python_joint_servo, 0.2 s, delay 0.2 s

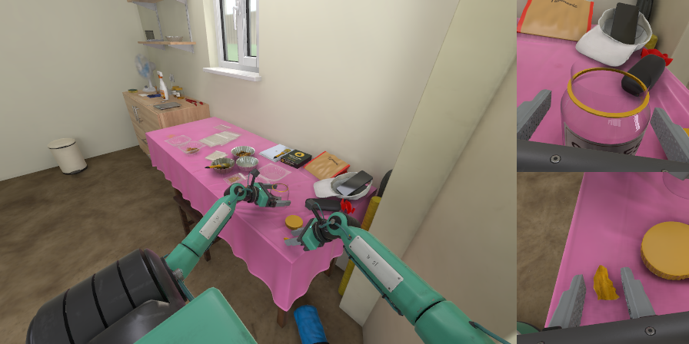R joints 66 -20 -84 46 -81 51 -53, 538 380 22, -18 70 -69, 97 25 0, 39. L joints 6 35 20 88 -99 48 -50, 653 548 58, 91 -30 -30, -31 -95 0, 110. Torso joints 545. Camera 114 71 618, 56 64 -53, 75 -66 0
right.servo_j([1.147, -0.346, -1.464, 0.804, -1.415, 0.890, -0.926])
right.gripper.move(0.039)
left.servo_j([0.098, 0.617, 0.344, 1.535, -1.735, 0.838, -0.875])
left.gripper.move(0.110)
torso.move(0.545)

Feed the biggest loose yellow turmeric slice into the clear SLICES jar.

right.servo_j([1.137, -0.343, -1.466, 0.804, -1.417, 0.879, -0.937])
right.gripper.move(0.031)
left.servo_j([0.099, 0.618, 0.343, 1.534, -1.734, 0.839, -0.873])
left.gripper.move(0.091)
